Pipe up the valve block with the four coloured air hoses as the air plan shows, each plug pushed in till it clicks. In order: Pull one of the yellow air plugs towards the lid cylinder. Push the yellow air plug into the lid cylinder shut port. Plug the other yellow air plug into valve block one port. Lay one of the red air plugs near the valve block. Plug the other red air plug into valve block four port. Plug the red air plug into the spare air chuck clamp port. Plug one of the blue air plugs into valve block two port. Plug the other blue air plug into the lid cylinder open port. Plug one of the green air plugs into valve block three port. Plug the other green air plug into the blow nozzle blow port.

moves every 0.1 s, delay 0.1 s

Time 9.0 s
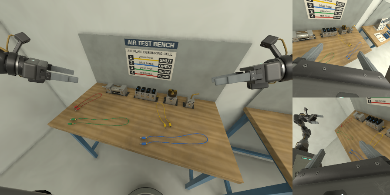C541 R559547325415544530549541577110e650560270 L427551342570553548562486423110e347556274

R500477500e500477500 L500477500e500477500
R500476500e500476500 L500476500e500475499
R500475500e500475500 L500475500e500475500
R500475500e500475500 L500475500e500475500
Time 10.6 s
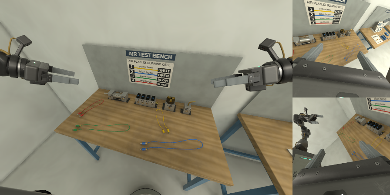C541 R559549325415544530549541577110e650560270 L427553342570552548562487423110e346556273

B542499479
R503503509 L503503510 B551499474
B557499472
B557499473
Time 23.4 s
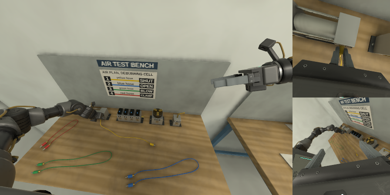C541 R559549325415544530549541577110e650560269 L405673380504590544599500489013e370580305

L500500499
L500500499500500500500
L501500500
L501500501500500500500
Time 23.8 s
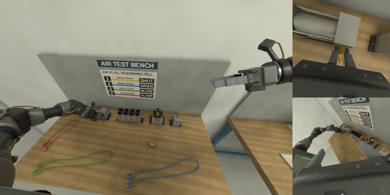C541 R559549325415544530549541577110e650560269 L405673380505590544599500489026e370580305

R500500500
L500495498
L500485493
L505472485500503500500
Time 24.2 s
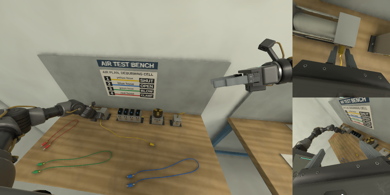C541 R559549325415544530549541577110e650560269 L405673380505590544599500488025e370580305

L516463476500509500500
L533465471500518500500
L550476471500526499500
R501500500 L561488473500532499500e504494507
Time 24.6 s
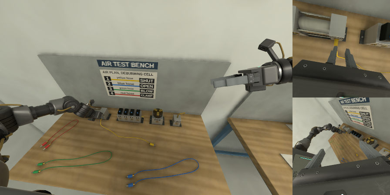C541 R559549325415544530549541577110e650560269 L411661372510590543597500477025e364574301

L566494473500534499500
L567497473500535499500
L565499472500534499500
L564502472500534499500
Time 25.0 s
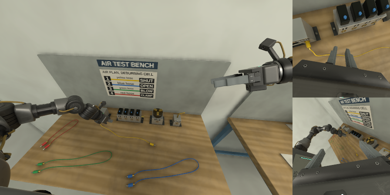C541 R559549325415544530549541577110e650560269 L436656361529589535578500437025e367573305

L564505472500534499500
L565507472500534499500
L565509471500534499500e541507529
L563510472500534499500
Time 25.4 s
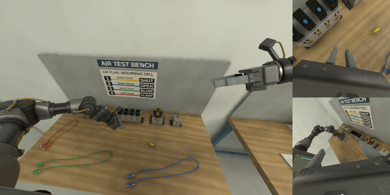C541 R559549325415544530549541577110e650560269 L462658350542589518540500408025e379576314

L562511472500534499500
L560512472500533499500
L558513472501531499500
L549511477501526500500
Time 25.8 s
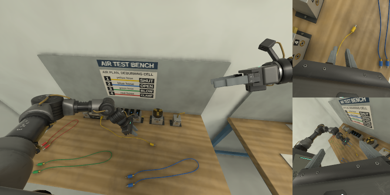C541 R559549325415544530549541577110e650560269 L486663339547588497495500400025e398580325

L535509483500520500500
L521505490500512500500
hold
L501500498
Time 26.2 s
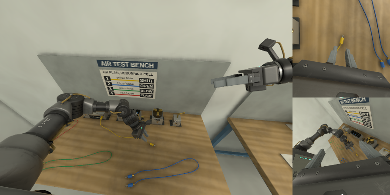C541 R559549325415544530549541577110e649560269 L501667331544588484466500406025e414582330

hold
hold
L505509499
L511519497
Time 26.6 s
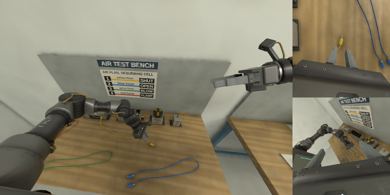C541 R559549325415544530549541577110e650560269 L502667331544588484465500406025e416582330

L516530495
L518534494
L515530495
L510520497500500499500
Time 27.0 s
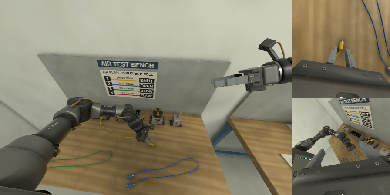C541 R559549325415544530549541577110e650560269 L508677329544588484465500406025e422590329

L505510498
hold
hold
L499500500500499500475
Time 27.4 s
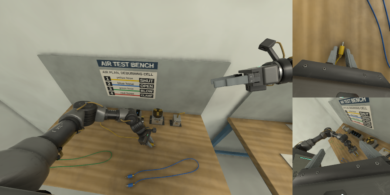C541 R559549325415544530549541577110e650560269 L510683328544588483465500406025e426593328

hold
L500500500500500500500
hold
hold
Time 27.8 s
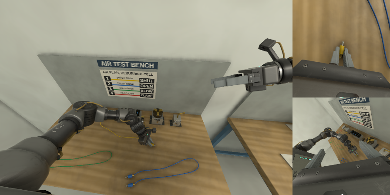C541 R559549325415544530549541577110e650560269 L510683328545588484466500406013e425594328

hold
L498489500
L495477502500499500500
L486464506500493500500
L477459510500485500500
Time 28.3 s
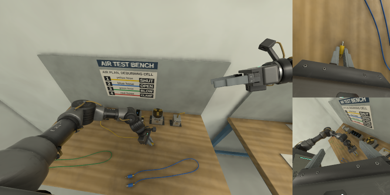C541 R559549325415544530549541577110e650560269 L510679329545588484466500406014e423591328

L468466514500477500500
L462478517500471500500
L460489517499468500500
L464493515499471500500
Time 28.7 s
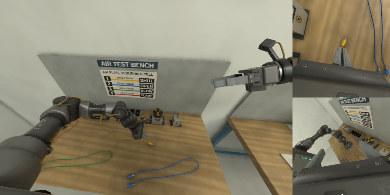C541 R559549325415543530549541577110e650560269 L498665334547588498494501400000e407585327

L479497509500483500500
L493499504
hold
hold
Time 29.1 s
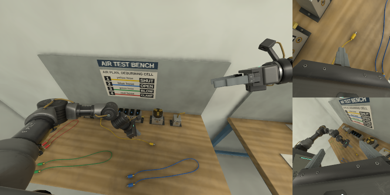C541 R559549325415544530549541577110e650560269 L489664338546588510520500402000e398585323

L504501497500504500526
L508502494500508500500
L514504491500513500500
L519505489500518500500
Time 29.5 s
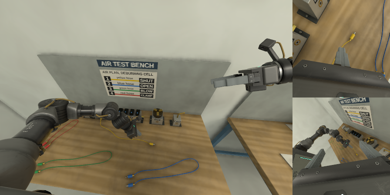C541 R559549325415544530549541577110e650560269 L490664337547588507515500401005e399585324

L522505488500520500500
L521504489500519500500
L517504491500515500500
L511503494500510500500
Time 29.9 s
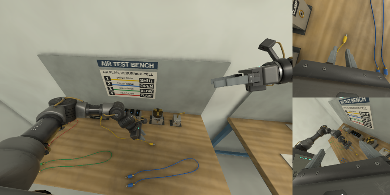C541 R559549325415544530549541577110e650560269 L498666333547588496490500400026e407585327

L505501496500505500500
hold
hold
L500500500
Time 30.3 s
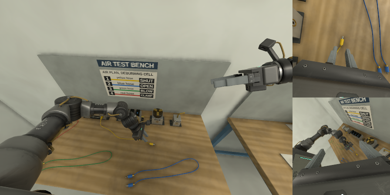C541 R559549325415544530549541577110e650560269 L501667331546588491481500402026e411585328

hold
L503505499
L507514498
L513525496
L517533496
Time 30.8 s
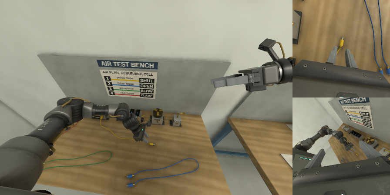C541 R559549325415544530549541577110e650560269 L503670331546588491481500402026e413587328

L517533495500500501500
L513525497
L507514498500500500500
L503507499
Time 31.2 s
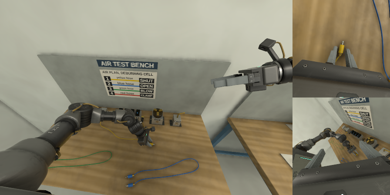C541 R559549325415544530549541577110e650560269 L509682329545589491481500402026e420595326

hold
hold
L500499500500500500474
hold
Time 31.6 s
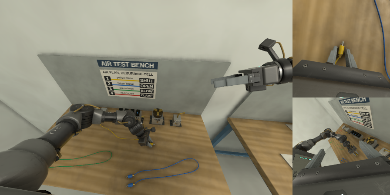C541 R559549325415544530549541577110e650560269 L509683329546588491481500402026e422596326

hold
hold
hold
hold
hold
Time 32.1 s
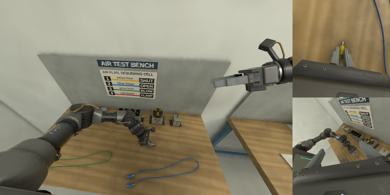C541 R559549325415544530549541577110e650560269 L509683329546588491481500402013e422596326

hold
L498489500
L494477501500499500500
L484463506500492500500
L473459510500484500500
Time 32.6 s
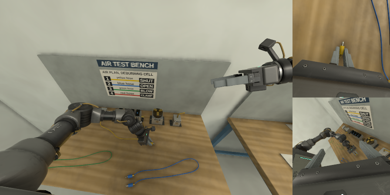C541 R559549325415544530549541577110e650560269 L508678329546588491482500402013e420594327

L464466515500476500500
L457479518500470500500
L455489520500467500500
L455493520500467500500e462494485
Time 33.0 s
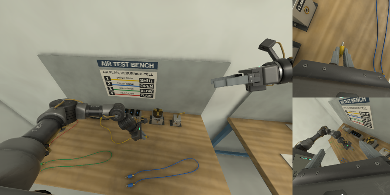C541 R559549325415543530549541577110e650560269 L495665335546588505512500401013e404587325

L455495520500466500500
L454497520500466500500
L453500519500466500500
L453502519500467501500
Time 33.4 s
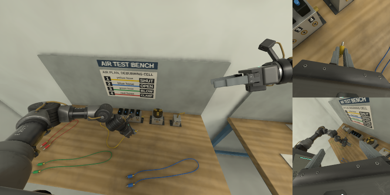C541 R559549325415544530549541577110e650560269 L477663343539588526555499417013e390585319

L453505519500466501500
L453506519501466501500
L453508520501467500500
L456510522501469500500e494498496
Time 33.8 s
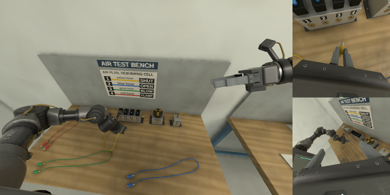C541 R559549325415544530549541577110e650560269 L459665351523588541587500451013e382585314

L465514529500474501500e502501502
L476517536500481501500
L488516534500489500500
L497512526
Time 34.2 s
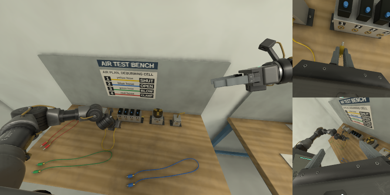C541 R559549325415544530549541577110e650560269 L444670362507588546599500485013e382586313

L502506514
L502502505
hold
hold
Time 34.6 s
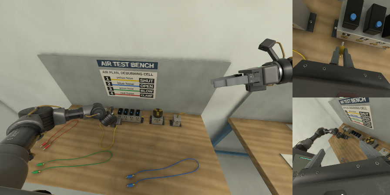C541 R559549325415544530549541577110e650560269 L443673369505588547599500489013e385588314

hold
L501500504
L501500508499500501500
L502500511
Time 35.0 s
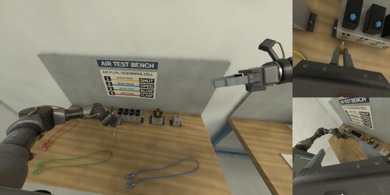C541 R559549325415544530549541577110e650560269 L444673369506588547599500489013e385588314

L502500511
L501500510
L501499509
L501500510
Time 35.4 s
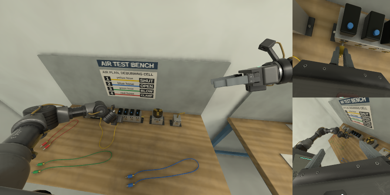C541 R559549325415544530549541577110e650560269 L444673374505589546599501489013e387588316

L501500511
L501500512
L501500513
L501500513
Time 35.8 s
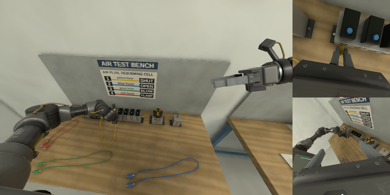C541 R559549325415544530549541577110e650560270 L444673376505589545599501488013e389588318

hold
hold
L500500503
L500500498
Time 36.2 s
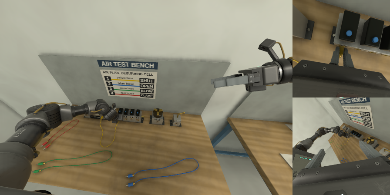C541 R559549325415544530549541577110e650560270 L445673377505589545599501488013e390588319

L500500497
hold
hold
hold
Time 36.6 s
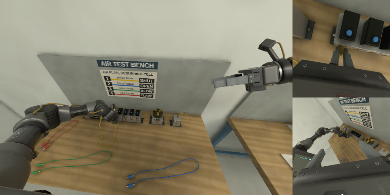C541 R559549325415544530549541577110e650560269 L444673376505589546599501489013e389588317

L500499497
hold
hold
hold
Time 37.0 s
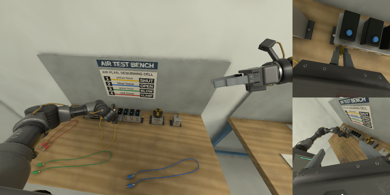C541 R559549325415544530549541577110e650560268 L444673376505588546599501489013e388588316

L500500497500501500513
L500500498
hold
L500499500
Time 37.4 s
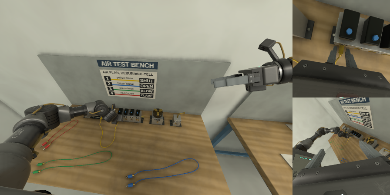C541 R559549325415544530549541577110e650560269 L444673376505588546599501488026e388588317

L500500501
L500498500
L499490495
L497479489500498500500
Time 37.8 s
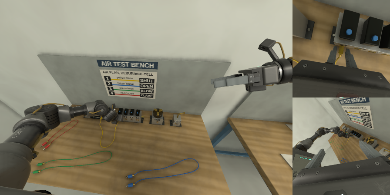C541 R559549325415544530549541577110e650560269 L444673376505589546599501488026e388588317

L486469481500492499500
L475464476499485498500
L460471476499476497500e476481490
L451482479499470496500e479483489
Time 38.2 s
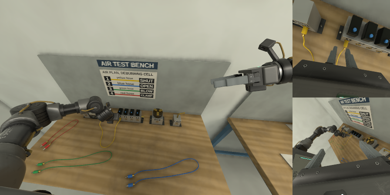C541 R559549325415543530549541577110e650560269 L438661368501589546600498502026e382583315

L447491482498467496500e480490487
L447495484498466496500e482490488
L447496484498466496500e483483490
L447496483498466496500e484475492
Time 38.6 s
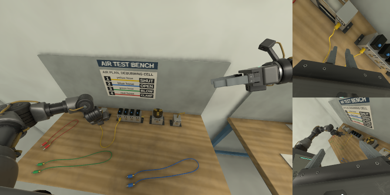C541 R559549325415544530549541577110e650560269 L417657361486590542589493545026e374577310

L448497483498466496500e485474492
L448498482499466496500e485478489
L448500482499466496500e485482487
L448501482498466496500e483488484
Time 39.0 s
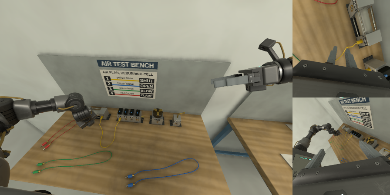C541 R559549325415544530549541577110e650560269 L396656354475592531558489580026e367568306

L450502482498467496500e485494483
L450503482498467496500e484496481
L450504482499467496500
L450505482499467496500
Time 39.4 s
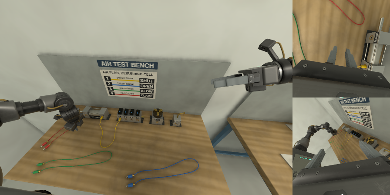C541 R559549325415544530549541577110e650560269 L376657347470594515515489598026e361565299

L451506482499467496500
L452506482498467496500
L452507482498467496500
L452507482499467496500
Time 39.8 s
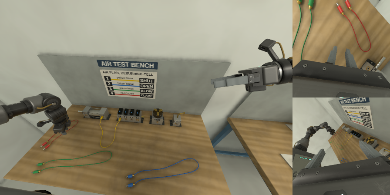C541 R559549325415544530549541577110e650560269 L356660340472596500469491595026e356565292

L452508482499467496500
L453508483499467496500
L455508484499468496500
L458507485499471496500
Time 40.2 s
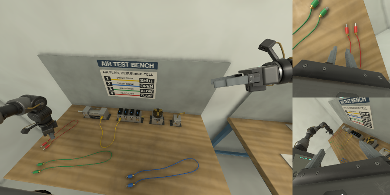C541 R559549325415544530549541577110e650560269 L338663333481597487430496571026e355567290

L468506488499477497500
L478504493500484499500
L489502496500492500500
hold
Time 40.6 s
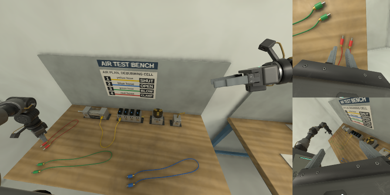C541 R559549325415544530549541577110e650560269 L326665329490598482412500548026e358571293

hold
hold
hold
L498511498
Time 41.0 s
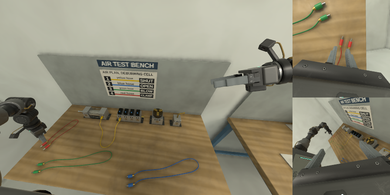C541 R559549325415544530549541577110e650560269 L325665329490598482412500547026e358571294

L497522496
L496534494
L496539493
L496535494500501500500
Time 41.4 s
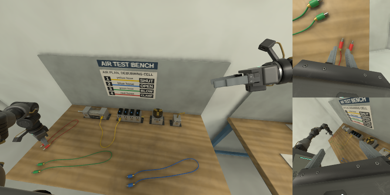C541 R559549325415544530549541577110e650560269 L324675327490598481412500547026e361576296

L497523496e511517506
L499511498
hold
hold
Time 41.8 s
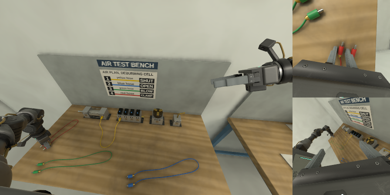C541 R559549325415544530549541577110e650560269 L323683325490598481412500548026e366584298

L500500500500500500474
hold
hold
hold
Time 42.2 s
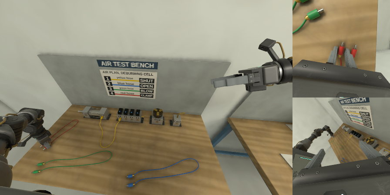C541 R559549325415544530549541577110e650560269 L323683326490598481412500548017e366584298

L500499500
hold
hold
hold
L501489502
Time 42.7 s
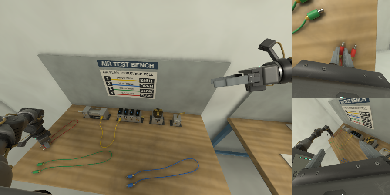C541 R559549325415544530549541577110e650560269 L323683326490598481412500548013e366584299

L504477503500501500500
L514465503500506499500
L526460502500512499500
L540466499500520500500
